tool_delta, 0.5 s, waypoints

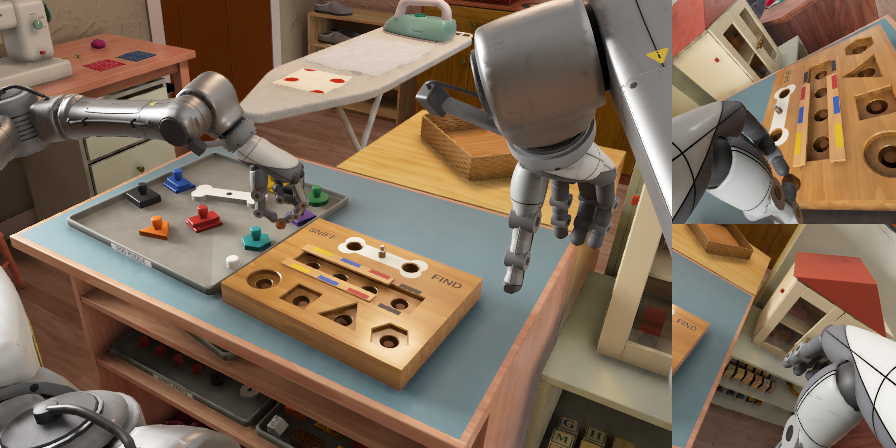R 203 319 501, 0 100 0, 71 0 70, 104, tips 9 -10 133, 25 112 135, 7 113 135, -11 113 131. L -90 518 909, 5 100 -2, -99 5 14, 2, tips 17 -37 123, 19 -63 124, 7 -47 74, -11 -45 65. Camera 611, 0 50 87, 100 -1 0

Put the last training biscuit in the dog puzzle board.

R499500501500500500500 L533303517501499489498t501496499i501504499m500500500r500500500
